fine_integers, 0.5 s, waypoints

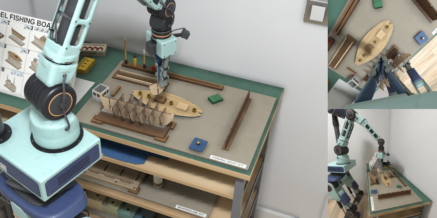R 468 -25 964, 1 0 -100, -29 -96 0, 3. Camera -630 -931 2017, 60 49 -64, 64 -77 0
46777,-2508,96443,31052,-4645,194,257

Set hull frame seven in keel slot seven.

36647,10657,96873,31180,3891,64,1
